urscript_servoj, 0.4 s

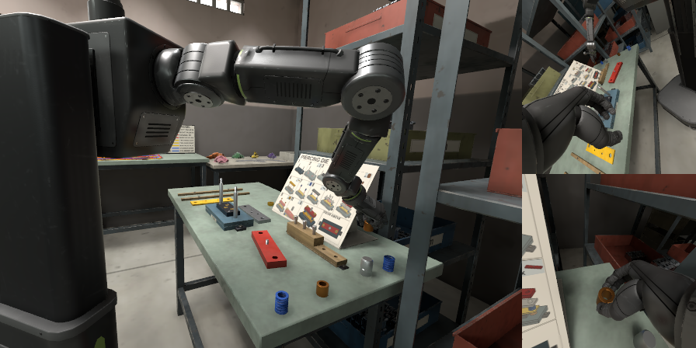R joints 66 93 -109 105 19 -54 157, 386 -581 107, 47 -1 -88, -2 -100 0, 22, tips 13 22 104, 20 57 105, 5 57 105, -9 34 48, -18 34 44. L joints 110 74 -110 109 129 -69 -68, 422 259 311, 2 -1 -100, 8 100 -1, 28, tips 13 -19 104, 21 -59 106, 5 -60 106, -8 -34 56, -18 -33 50. Torso joints 829. Base. Camera -387 -474 372, 94 29 -18, 30 -95 4
servoj([1.1546, 1.6170, -1.9002, 1.8368, 0.3288, -0.9340, 2.7327]) # right
rq_move(185) # right
set_thumb([0.013, 0.022, 0.104]) # right
set_index([0.020, 0.057, 0.105]) # right
set_middle([0.005, 0.057, 0.105]) # right
set_ring([-0.009, 0.034, 0.048]) # right
set_little([-0.018, 0.034, 0.044]) # right
servoj([1.9276, 1.2870, -1.9275, 1.9050, 2.2455, -1.2084, -1.1855]) # left
rq_move(166) # left
set_thumb([0.013, -0.019, 0.104]) # left
set_index([0.021, -0.059, 0.106]) # left
set_middle([0.005, -0.060, 0.106]) # left
set_ring([-0.008, -0.034, 0.056]) # left
set_little([-0.018, -0.033, 0.050]) # left
set_torso([0.829])
set_base([0.000, 0.000, 0.0000])

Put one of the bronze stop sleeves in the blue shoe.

servoj([1.1322, 1.5744, -1.8582, 2.1061, 0.2294, -1.1057, 2.7184]) # right
rq_move(231) # right
set_thumb([0.014, 0.033, 0.102]) # right
set_index([0.020, 0.051, 0.104]) # right
set_middle([0.005, 0.053, 0.104]) # right
set_ring([-0.009, 0.035, 0.048]) # right
set_little([-0.018, 0.035, 0.043]) # right
rq_move(165) # left
set_thumb([0.012, -0.019, 0.104]) # left
set_ring([-0.008, -0.034, 0.055]) # left
set_little([-0.017, -0.033, 0.049]) # left
